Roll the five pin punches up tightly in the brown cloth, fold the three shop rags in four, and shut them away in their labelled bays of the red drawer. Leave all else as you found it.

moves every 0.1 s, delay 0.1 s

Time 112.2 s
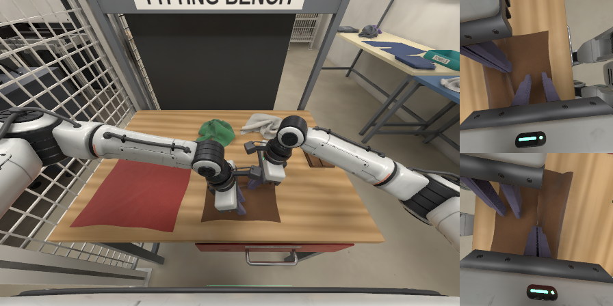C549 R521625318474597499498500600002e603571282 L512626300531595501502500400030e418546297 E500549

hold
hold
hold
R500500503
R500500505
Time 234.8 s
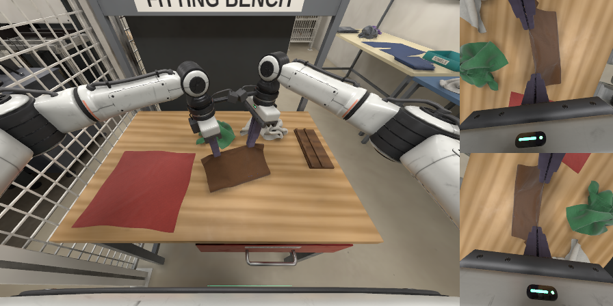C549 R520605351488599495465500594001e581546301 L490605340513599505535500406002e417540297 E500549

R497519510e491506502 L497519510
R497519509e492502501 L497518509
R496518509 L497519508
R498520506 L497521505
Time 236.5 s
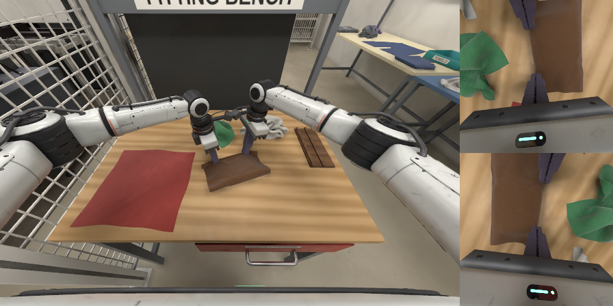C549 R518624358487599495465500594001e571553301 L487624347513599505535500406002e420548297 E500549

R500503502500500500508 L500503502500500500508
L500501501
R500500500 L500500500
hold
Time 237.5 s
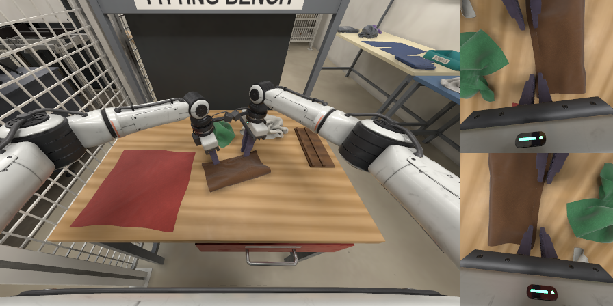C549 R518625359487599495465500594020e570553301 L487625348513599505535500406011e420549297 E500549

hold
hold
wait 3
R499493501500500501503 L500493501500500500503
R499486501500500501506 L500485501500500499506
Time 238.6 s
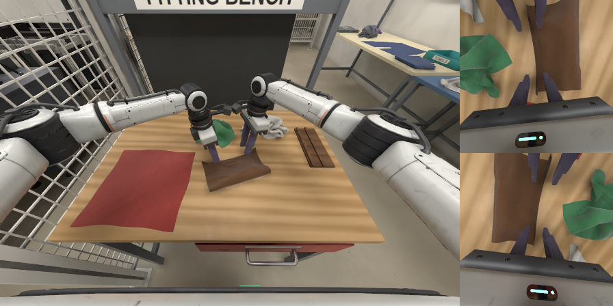C549 R517618359486599495465500594038e571550301 L487619348515599505535500406038e419546297 E500549

R504491468499500504500e537503492 L528490477501500496500e500496500
R503492467498500504509 L528491477501500496509
R502497469497500504500 L526497479501500496500
R502504471498500503509 L524504479501500497509
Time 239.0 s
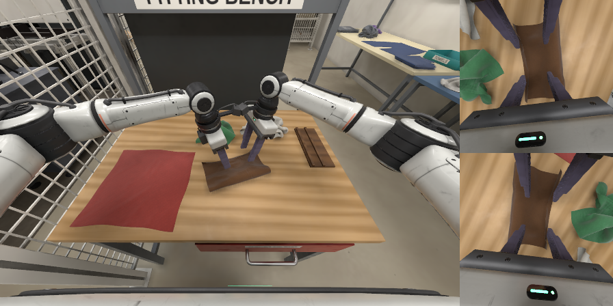C549 R518614347480598494465499594059e586551298 L498614339520598508535500406059e419544298 E500549

R502507473498500502500 L523507479500500498500
R501507474498500502500 L521507481500500498500
R501504484 L513504489
hold
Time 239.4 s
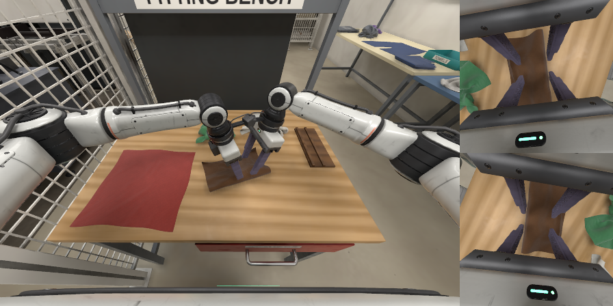C549 R519616334476597492466499594068e595555294 L508616330524597509535500406068e422547298 E500549

hold
hold
R499507500 L500507500
R499514500 L500514500
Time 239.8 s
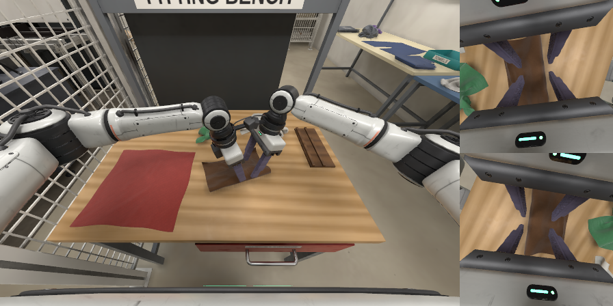C549 R520616333476597491466500594068e595556293 L509616329524597509535500406068e423547298 E500549

R500517500 L500517501
R500516501 L500515501
R500512501 L499511500
R500507500 L499507500
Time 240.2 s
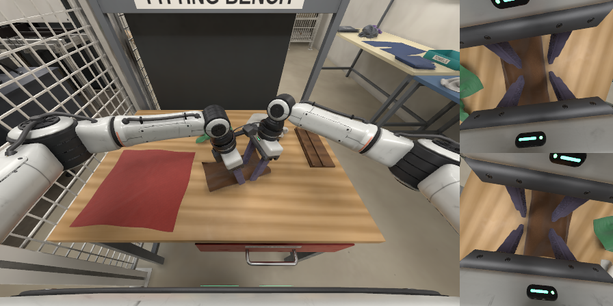C549 R519623333476597491465500594068e595559293 L509623330524597508535500406068e423551298 E500549

R500505500 L500505500
R500505500 L500505500
hold
L500501500
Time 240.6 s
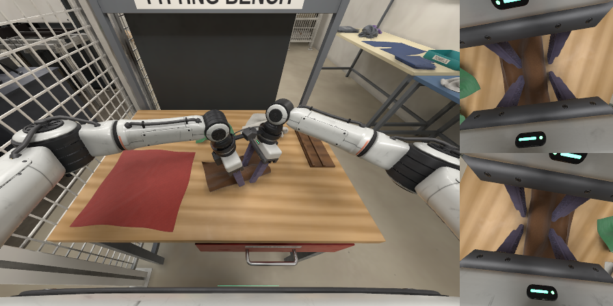C549 R519626333476597491466500594068e594560293 L509626330524597509535500406068e423552297 E500549

hold
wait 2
R500500500500500500496 L500501500500500500496
hold
hold
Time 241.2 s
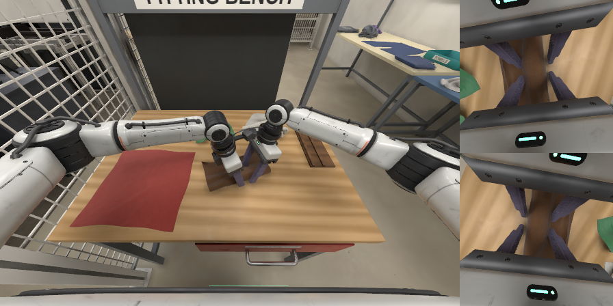C549 R519626333476597491466500594068e594560293 L509626330524597509535500406068e423552297 E500549

hold
R501501500500500500496 L500500499500500500494
hold
R500500499500500500495 L500500500500500500495
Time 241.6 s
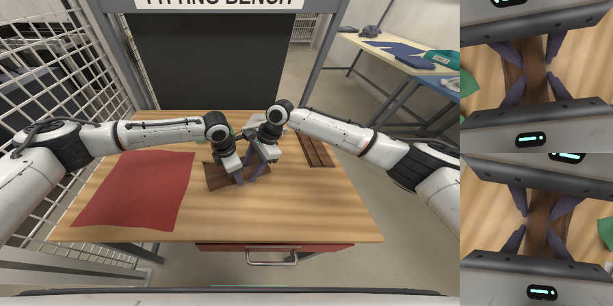C549 R520626333476597491466500594060e595560292 L509626330524597509535500406061e423552297 E500549

R500500499 L500500500
R500501500500500500497 L500500500500500500497
R500501500
hold
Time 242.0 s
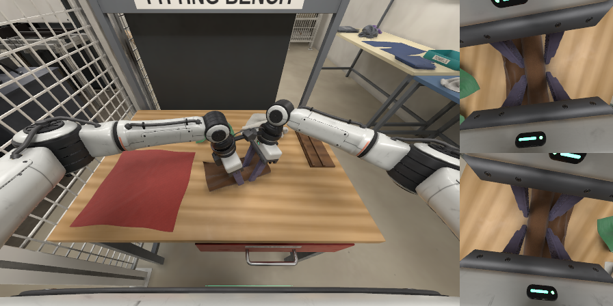C549 R519626333476597492466499594053e595560292 L509626330524597509535500406054e423552297 E500549

hold
R500500499500500500497 L500500500500500500497
L500500499500500500497
hold
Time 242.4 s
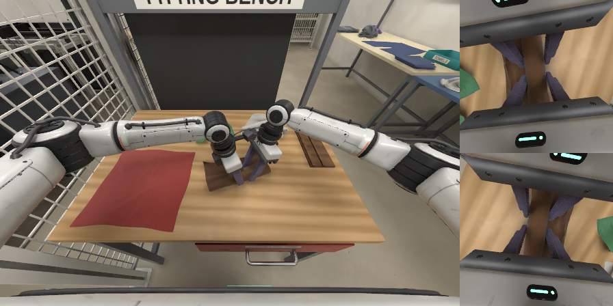C549 R520626333476597492466499594053e595560292 L509626329524597509535500406053e423552297 E500549

R500501500499500500500 L500501500
R500501500499500500494 L500501500500500500495
hold
R500501500500500500492 L500500500500500500492
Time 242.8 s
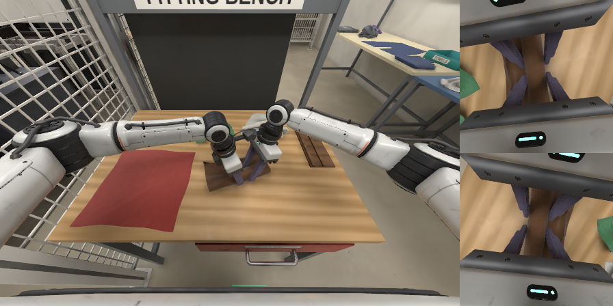C549 R519626333476597491465500594052e595560292 L509626329524597509535500406052e423552297 E500549

hold
hold
R501500500500500500490 L500501500500500500490
L500500500500500500490e501496501
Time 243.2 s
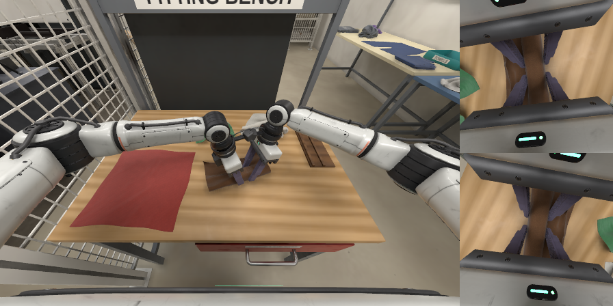C549 R519626333476597492465499594045e595560292 L509626329524597509535500406045e423552297 E500549

R500501500500500500497 L500501500500500500497
hold
hold
hold
R500500500499500500493 L500500501500500500493
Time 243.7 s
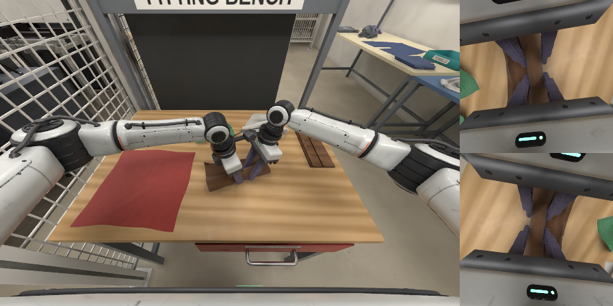C549 R520626333476597492465499594039e595560292 L509626329524597509535500406039e423552298 E500549

hold
R500501500
L500500500
hold
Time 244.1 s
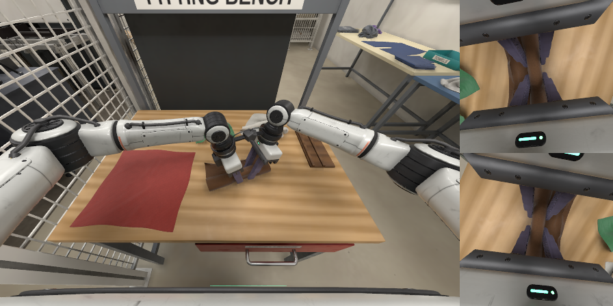C549 R520626333475597491465500594032e595560292 L509626329524597509535500406034e423552297 E500549

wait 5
R500500500500500500497 L500500500500500500497
hold
hold
hold
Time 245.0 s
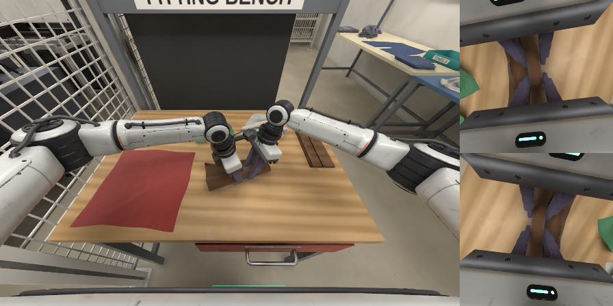C549 R520626333476597491465500594032e595560292 L509626329524597509535500406034e423552297 E500549

R500500500500500500496
hold
R500501500500500500497 L500501501500500500495
hold
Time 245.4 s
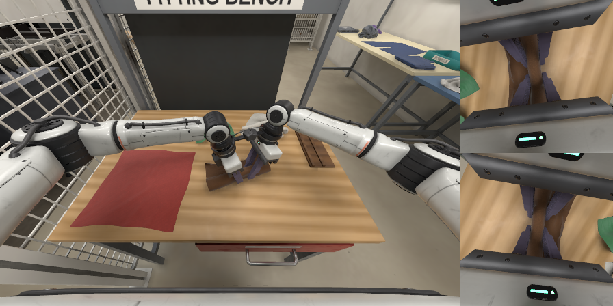C549 R520626333476597491465500594030e595560292 L509626329524597509535500406032e423552298 E500549

R500501499500500500495 L500501500500500500494
hold
hold
R500501500500500499493 L500502500500499500494
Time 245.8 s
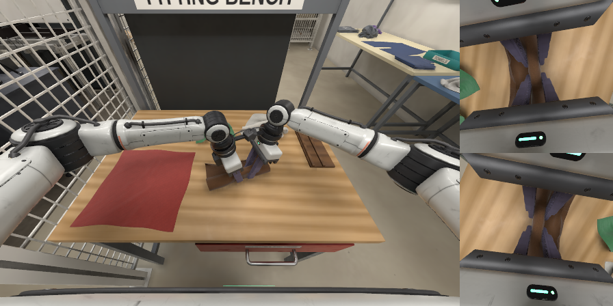C549 R520626333475597491466500594027e595560292 L510626329525597509534500406027e423551298 E500549

hold
hold
hold
hold
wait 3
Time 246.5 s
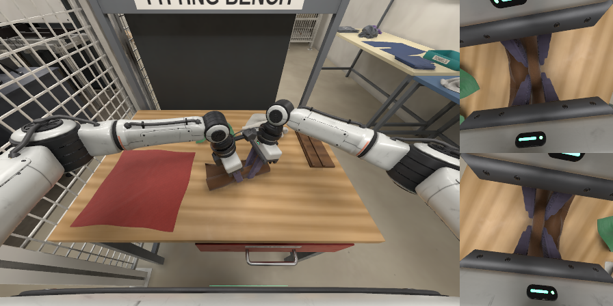C549 R520626333476597491466500594027e595560292 L510626329525597509535500406027e423552298 E500549

R500500500500500500492 L500501500500500500492
R500499500500500500490 L500499500500500500490
R500497500 L500498501
R500496500 L500497501
R500495500 L500496501
R500495500 L499495501
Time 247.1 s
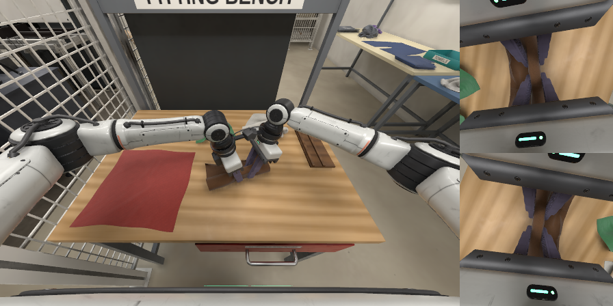C549 R520625333476597491466500594027e595560292 L510625329525597509535500406027e423551297 E500549

R500493500 L499493500
R500491499 L500491500
R500490499 L500490500
R500489499e502491502 L500489500
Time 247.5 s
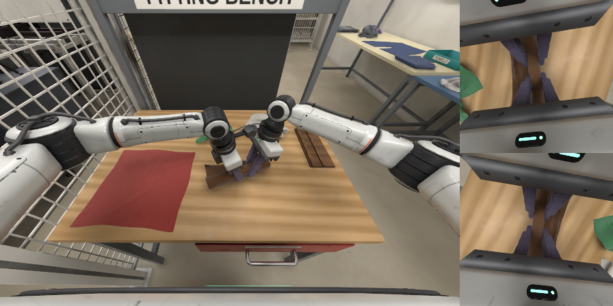C549 R520622333476597492466500594027e595559293 L509622329525597509535500406026e423550298 E500549

R500487499 L500487500
R500485500 L500485501
R500484499 L500484500
R500483499 L500483500
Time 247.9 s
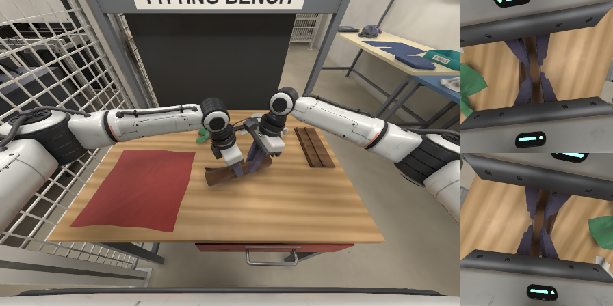C549 R520616333476597492466499594020e596555293 L510616329525597509535500406022e422548298 E500549

R500483499499500500495 L499483500500500500493
R500485500 L500485500500500500504
R500490500 L500491501
hold
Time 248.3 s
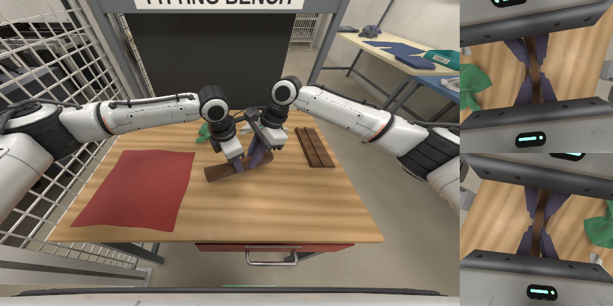C549 R520610333476597491466500594020e596553294 L509610329525597509534500406022e422544298 E500549

hold
hold
hold
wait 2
R501494497 L501494497
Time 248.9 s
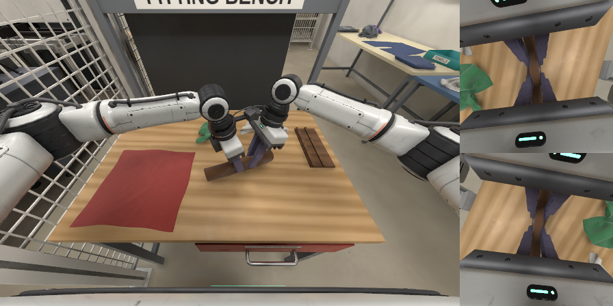C549 R520609333476597491466500594020e595552294 L509610329525597508534499406021e422544298 E500549

R502488494 L502488494
R502485492 L502485493
R503486492 L502486493
R503488492 L503488493
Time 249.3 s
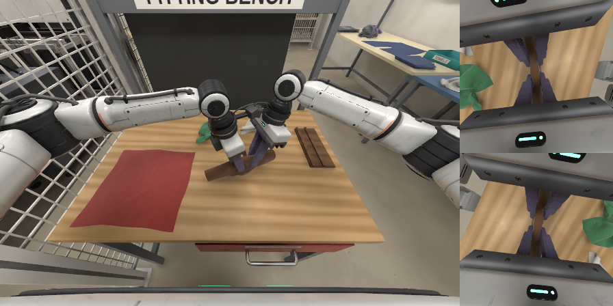C549 R520606331476597491466500594020e597551294 L510606327525597509535500406021e422542298 E500549

R503490491500499500500 L503491492e502492501
R503492490 L503492491
R503493492 L503493492
R500498500 L500498500
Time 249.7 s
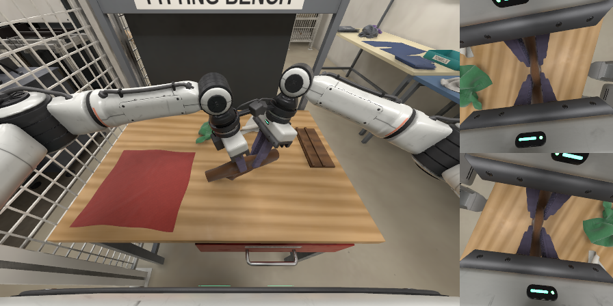C549 R522602327476597492465499594020e600549293 L511602324525597509534500406021e422540299 E500549

R497503508 L497503509
R496507511 L495507512
R496508511 L495508512
R496507510 L496507511
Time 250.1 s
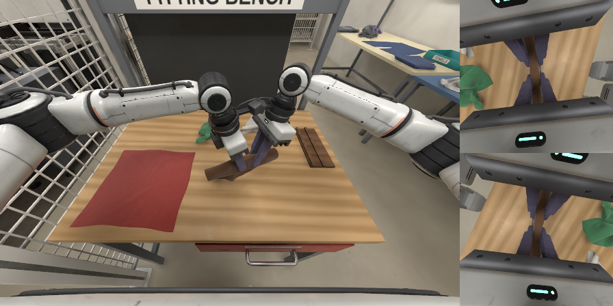C549 R521603329476597491465500594020e598550293 L511603326525597508534499406021e422540299 E500549

R496507511 L496507511
R496508512 L495508513
R495510514 L495510514
R495511515 L495511515
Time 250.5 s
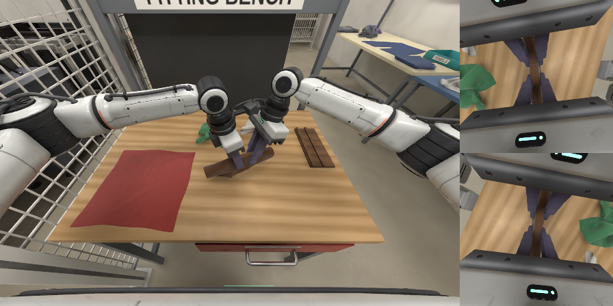C549 R519606335476597491465500594020e594551295 L509606331525597508534499406021e422542298 E500549

R495511514 L495511515
R495511514 L495510514
R495511514 L495511514
R495511514 L495512514
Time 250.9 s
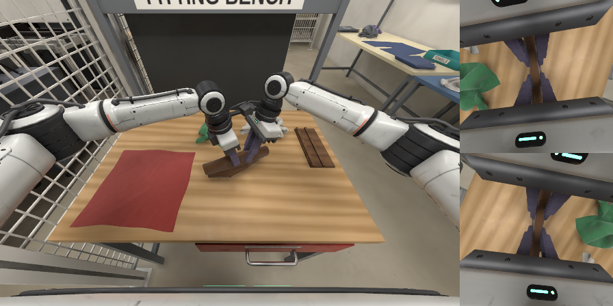C549 R517611341476597491465500594020e588553297 L506611337525597508534499406021e423545298 E500549

R495511513 L495511514
R495510512 L495510512
R496509511 L496509511
R496509511 L496508511
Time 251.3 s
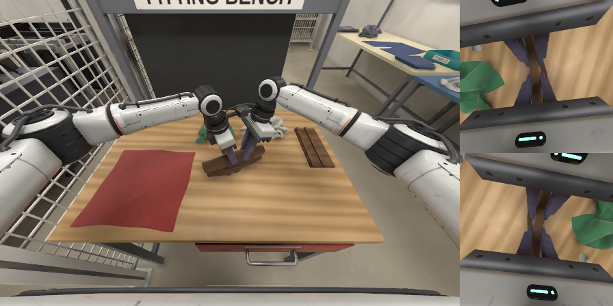C549 R514617347476597491465500594020e582554299 L504617343525597508534499406021e424548298 E500549

R496508510 L496508510
R497506508 L497506509e503499501
R498503507 L498504508
R498502507 L497502507
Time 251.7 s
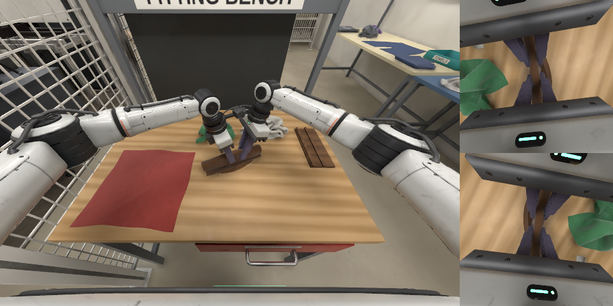C549 R513621351476597491465500594020e577555299 L503621348525597508534499406021e425549298 E500549

R497502506 L497502506501499500500
L498501504
R500499501
hold
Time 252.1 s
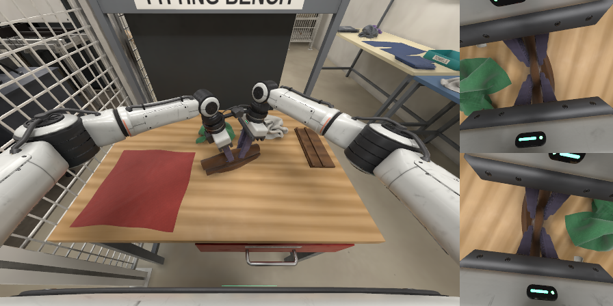C549 R512622354476597491465500594020e574555300 L502622350524597509535500406021e426550298 E500549

hold
R500499501505500502500 L500499501505500502500
R499499502510500504500e525503495 L500499502510500504500
R499499501511501505500 L500499501511500504500
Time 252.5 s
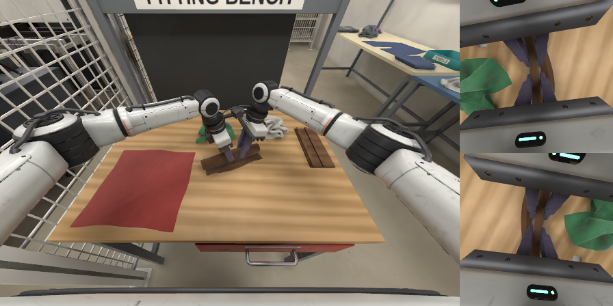C549 R512622354475597495465496594018e576555299 L502622350523596512535503406020e426549298 E500549

R499501501511500504500 L500500502511500504500
R499501501508500503500 L499501502508500503500
hold
hold
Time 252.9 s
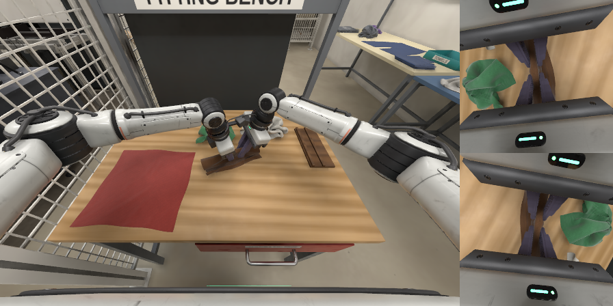C549 R511622355470595510466480592016e586557297 L502622351518595527534520408017e424548298 E500549

R500500500500500500500 L500500500
hold
hold
hold
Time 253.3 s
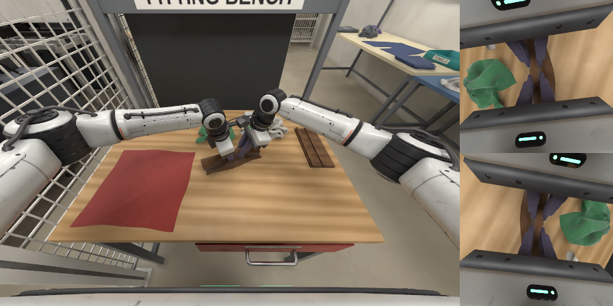C549 R511622355469595510466479592016e587557296 L502622351517595527534520408017e424548298 E500549

R500500500500500500496 L500500500500500500505
hold
hold
hold
hold
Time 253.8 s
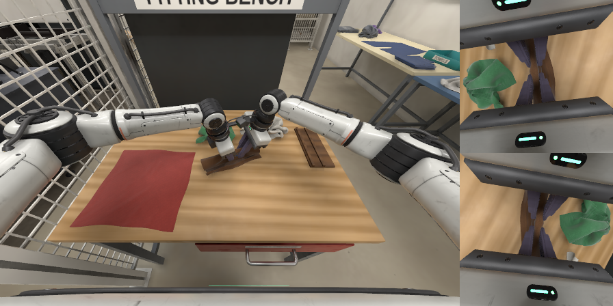C549 R511622355469595510466479592015e587557296 L502622351517595527534520408016e424548298 E500549

hold
R500500500500500500494 L500500500500500500492
hold
R500500500500500500493
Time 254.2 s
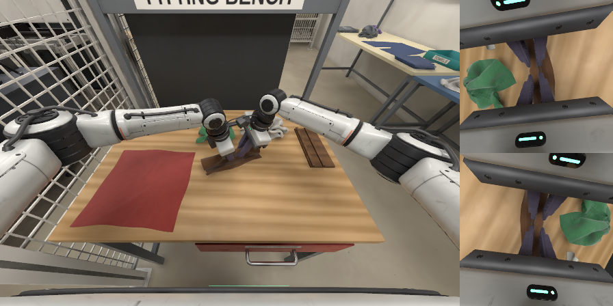C549 R511622355469595510467479592015e587557296 L502622351517595527534520408015e424548298 E500549

hold
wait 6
R500501500504500501500 L500500500505500501500
R500501499508500503500 L500500499509500503500
R501501498510500504500 L501500497510500504500
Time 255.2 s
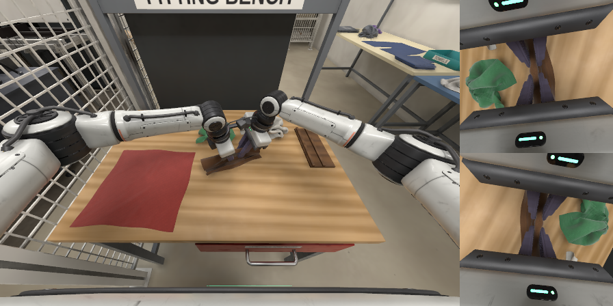C549 R511622355468594514467475591015e588558296 L502622351516593532534525409015e424548298 E500549

R501501498509500504500 L501500497509500504500
R501501498508499504500 L501500497509501503500
R501501498509499503500 L500500497509501503500
R501502498509500503500 L500500497509500503500
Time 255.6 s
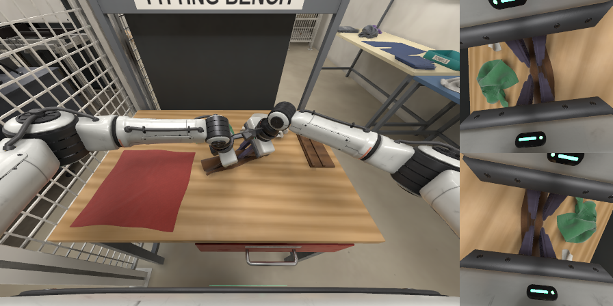C549 R512622354462588528468460586015e597561291 L502622350511588545532540414015e424547298 E500549

R502502498509500503500 L500500497509500504500
R502502498508500503500 L500501497509500504500
R502502498508500503500 L500501497509500504500
R502502499508500503500 L500501497508500503500
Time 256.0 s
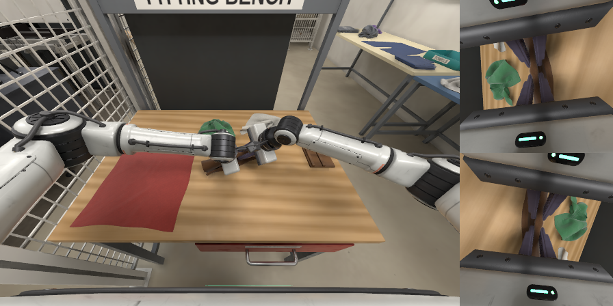C549 R512622353458581540471446579015e603564286 L502622349506581558530554421015e425548299 E500549

R502502498508500503500 L500501497508500503500
R502502498507501503500 L500501497508500504500
R502502498507501503500 L500501497508500504500e508502501
R502503499508500502500 L501501497508500503500
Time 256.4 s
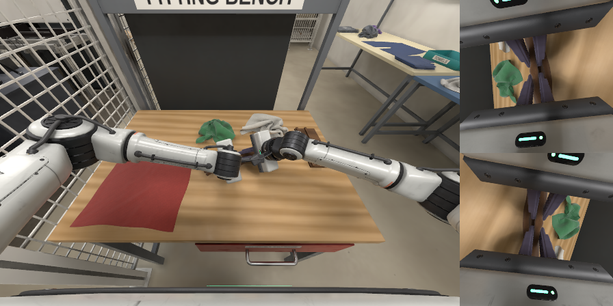C549 R512622352454573550474435571015e608567281 L502622348502574568527565429015e428550299 E500549

R502503498508500502500 L501501496508500503500
R503503496506500502500 L501502495507500503500
R503503496505501502500 L502502494506500503500
R503503496505501502500 L502502494506500503500
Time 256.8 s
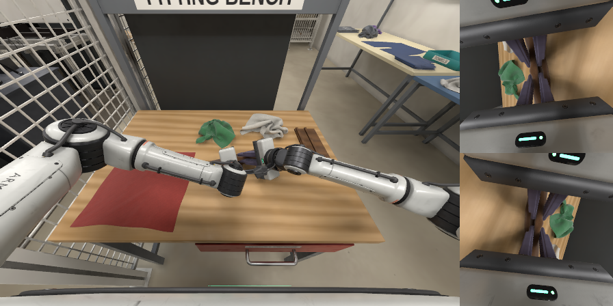C549 R513622350451565558476426562015e611571276 L503622347499565576524574437015e432553299 E500549

R503503496505500502500 L501502494506501502500
R502502497503500501500 L501501496
L500501498500500501500
hold
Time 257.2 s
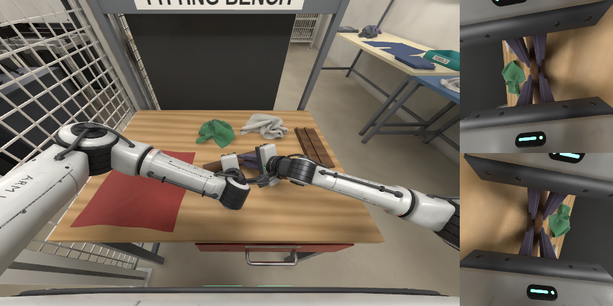C549 R513622348449559563479421557015e613575271 L504622345498559580522579442015e435555299 E500549

hold
hold
R501500502499500500510 L499499500500500500510
R500498503499500500514 L499497502500500500514
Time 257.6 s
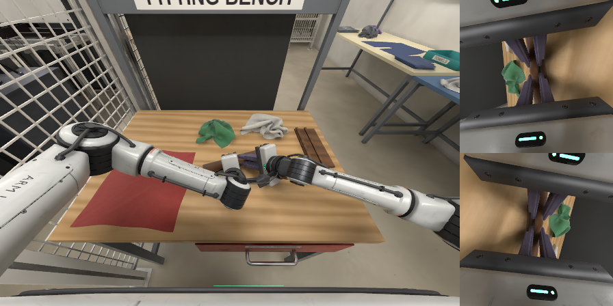C549 R513622348449559562479421557015e613575271 L504622345498560580522579442015e436555299 E500549

R500497504 L499496503
R500496504500501500522 L499495503500500500526
R499496503 L499494503
R499498502 L499494503e500495501
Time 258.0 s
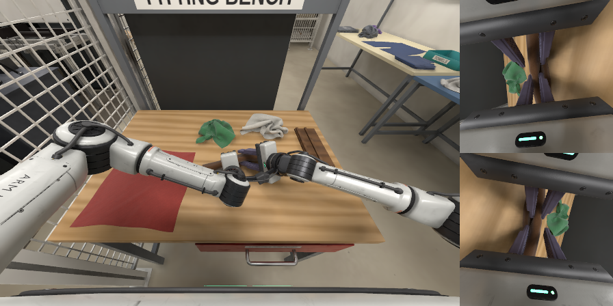C549 R513621350449559563479421558040e613574272 L503621346498560580522578442015e435554299 E500549

R500498500 L501496500501500500500e502496501
R501498497 L502499496e503498501
R501499495 L502499495
R501499495 L501499495
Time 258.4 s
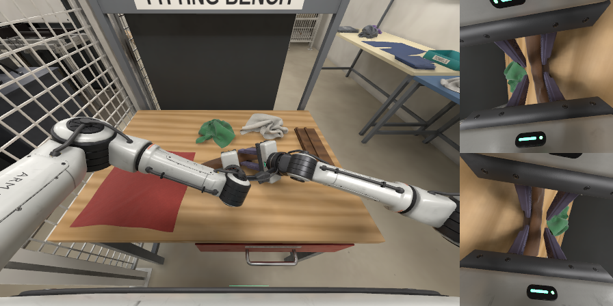C549 R514620349449560562479421558041e613573272 L503620346498560580522579442041e435552300 E500549

R501499495 L501500495
R502500494 L502500495
R502499493499500499500 L503499494499500500500
R503498492498500499500 L503499492498500499500
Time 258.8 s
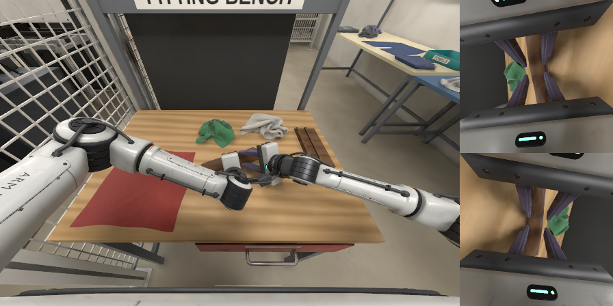C549 R514620347450560562479421558041e615573270 L504619343498560580522579442041e436552300 E500549

R503498492498500499500 L503498491498500499500
R503498492497500499500 L502497491497500499500
R504494492492500497500 L501495491492500498500
R507491493487500494503e500476517 L499491491486499497500
